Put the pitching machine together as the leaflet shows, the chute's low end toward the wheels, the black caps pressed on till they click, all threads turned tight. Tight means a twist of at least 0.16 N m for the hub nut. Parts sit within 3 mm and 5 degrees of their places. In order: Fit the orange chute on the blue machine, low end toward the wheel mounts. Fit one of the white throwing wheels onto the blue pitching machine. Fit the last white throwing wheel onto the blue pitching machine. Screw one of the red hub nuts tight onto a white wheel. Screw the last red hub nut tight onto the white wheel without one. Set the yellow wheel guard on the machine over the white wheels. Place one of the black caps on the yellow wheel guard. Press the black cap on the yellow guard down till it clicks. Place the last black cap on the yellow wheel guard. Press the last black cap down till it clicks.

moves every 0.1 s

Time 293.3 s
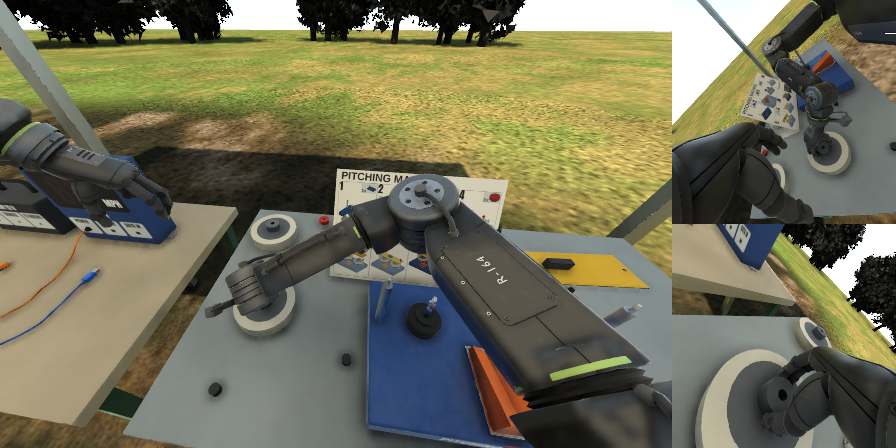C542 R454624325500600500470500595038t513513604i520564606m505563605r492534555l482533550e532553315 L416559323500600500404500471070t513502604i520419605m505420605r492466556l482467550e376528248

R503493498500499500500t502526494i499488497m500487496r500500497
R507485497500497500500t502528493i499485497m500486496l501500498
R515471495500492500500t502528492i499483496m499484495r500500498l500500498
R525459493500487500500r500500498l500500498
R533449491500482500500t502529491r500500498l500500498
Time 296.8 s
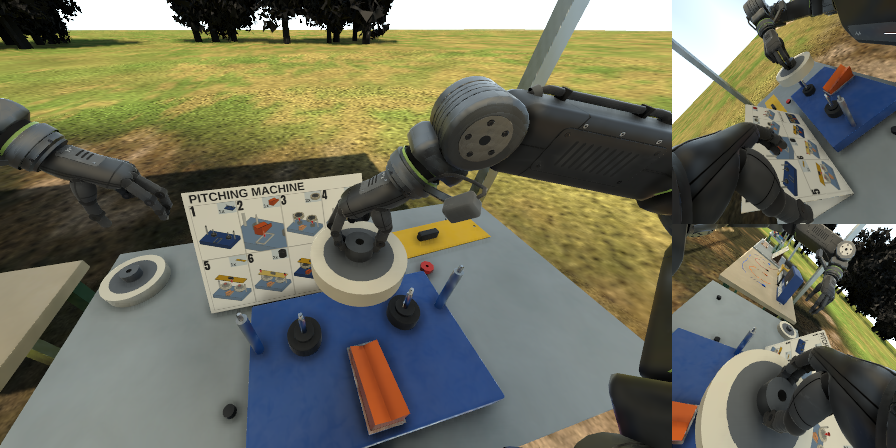C542 R507562309500600500403500522035t513514605i520562605m505562605r492535547l482535543e597533293 L416559323500600500404500471070t513502604i520419605m505420605r492466556l482467550e373528243

B507463441
R499497497 B506470451
B505478464
B503487479
hold
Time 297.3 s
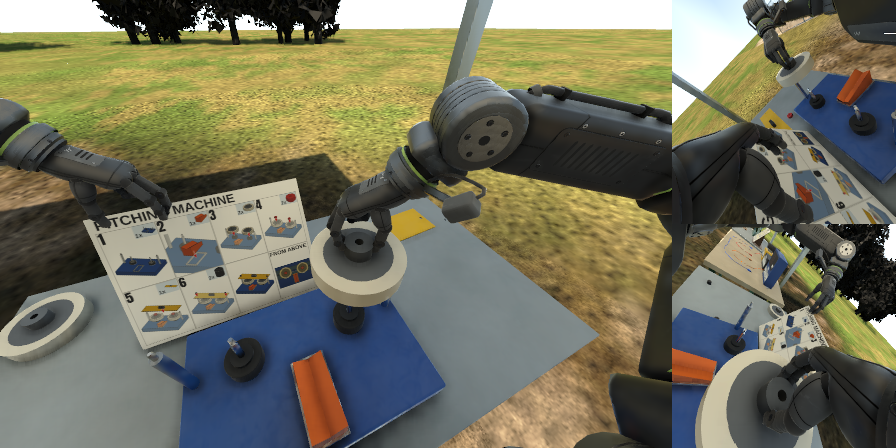C542 R506562309499600500403499522035t513514605i520562605m505562605r492535547l482535543e600533292 L415559322500600500404500471070t513502604i520419605m505420605r492466556l482467550e374528247

hold
hold
hold
hold
R502503499
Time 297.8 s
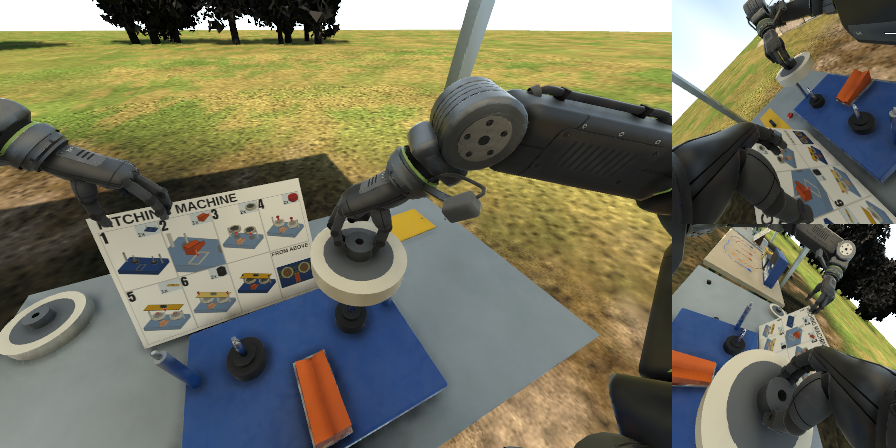C542 R507562309500600500403500522035t513514605i520562605m505562605r492535547l482535543e602533292 L416559323500600500404500471070t513502604i520419605m505420605r492466556l482467550e376528248

R501510498
R499522498
R499531498
R500535498
R501534498
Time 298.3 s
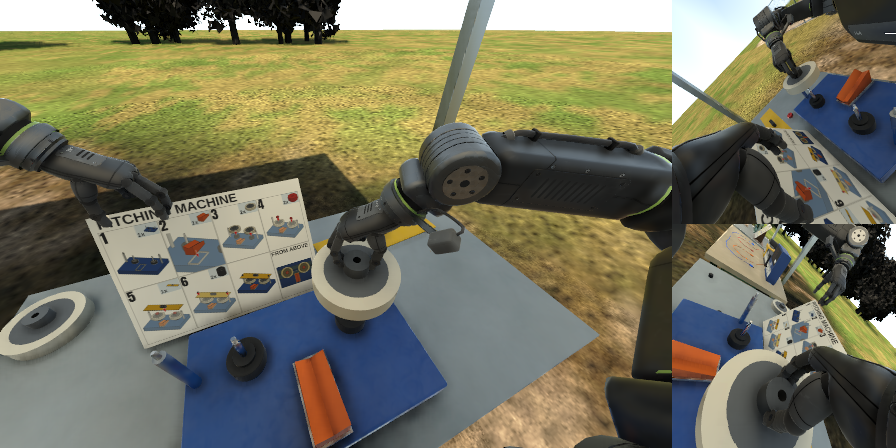C542 R506572309500600500403500522035t513514605i520562605m505562605r492535547l482535543e602538293 L416559323500600500404500471070t513502604i520419605m505420605r492466556l482467550e376528248

R501526498
R500517498
R500507498
hold
hold
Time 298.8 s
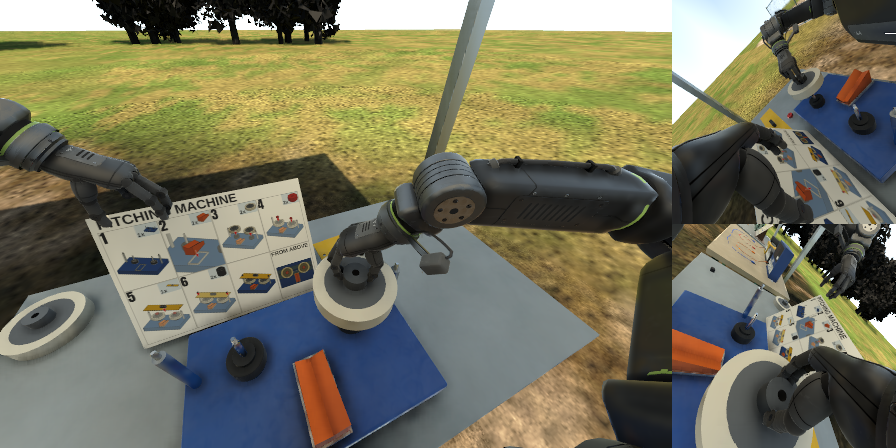C542 R506581309500600500403500522035t513514605i520562605m505562605r492535547l482535543e603541294 L416559323500600500404500471070t513502604i520419605m505420605r492466556l482467550e376528248

hold
hold
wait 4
R500497499
hold
R500497498
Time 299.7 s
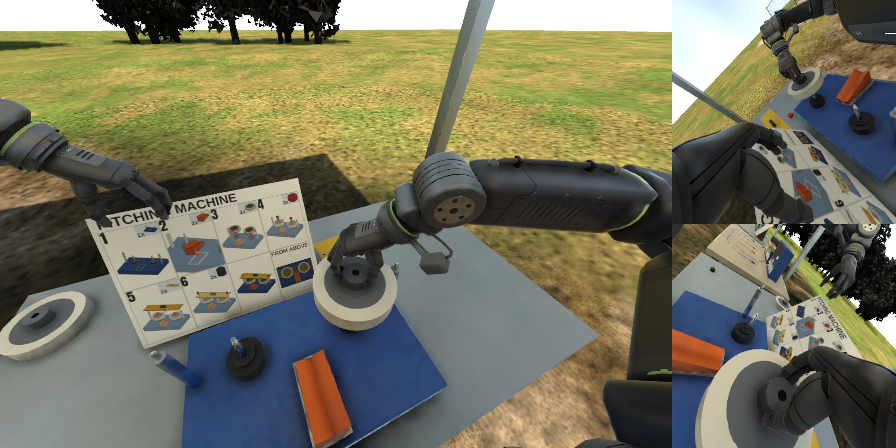C542 R506581309500600500403500522035t513514605i520562605m505562605r492535547l482535543e603541294 L416559323500600500404500471070t513502604i520419605m505420605r492466556l482467550e376528248

hold
hold
hold
R499500499500499499500
R498504499500499498500e495497504
R498508499e495498504
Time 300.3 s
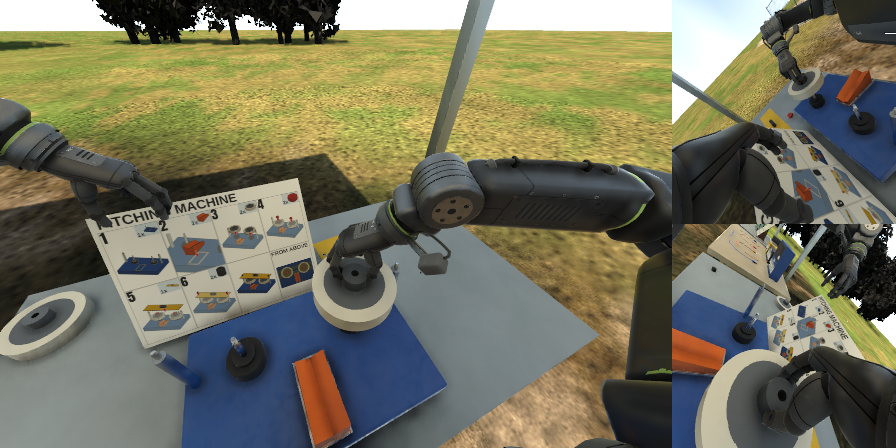C542 R506581309501600500402501522035t513514605i520562605m505562605r492535547l482535543e602541294 L416559323500600500404500471070t513502604i520419605m505420605r492466556l482467550e376528248

R499510498
R500513498
R501518498
R501522499i499486497r499501499
R501525499
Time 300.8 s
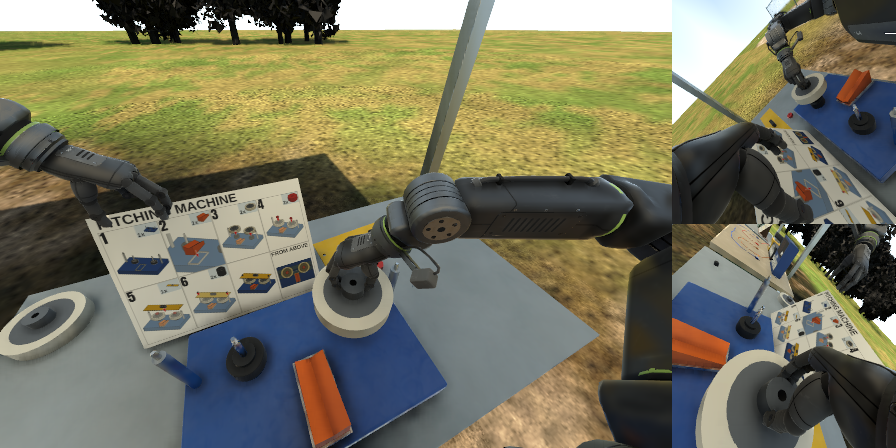C542 R506588309502600500402502521035t513514605i520562605m505562605r492535547l482535543e602543295 L416559323500600500404500471070t513502604i520419605m505420605r492466556l482467550e376528248

R500525499
R500522499
R501517498
R501511498
hold
